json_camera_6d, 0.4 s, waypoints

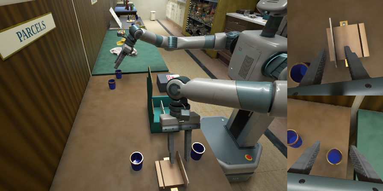R -193 -219 1044, -56 69 45, -10 -60 80, 71. L 129 227 535, 5 98 21, -99 7 -9, 45. Base. Camera 1338, 0 -80 -60
{"right": {"position": [-0.193, -0.219, 1.044], "rotation": [-0.821, -0.405, -0.402, -0.096, -0.597, 0.797], "gripper": 0.071}, "left": {"position": [0.129, 0.227, 0.535], "rotation": [0.102, 0.203, -0.974, -0.994, 0.070, -0.090], "gripper": 0.045}, "base": [0.000, 0.000, 0.000]}

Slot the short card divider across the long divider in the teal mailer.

{"right": {"position": [-0.193, -0.219, 1.044], "rotation": [-0.821, -0.406, -0.401, -0.095, -0.595, 0.798], "gripper": 0.071}, "left": {"position": [0.129, 0.227, 0.536], "rotation": [0.103, 0.200, -0.974, -0.993, 0.068, -0.091], "gripper": 0.005}, "base": [0.000, 0.000, 0.000]}
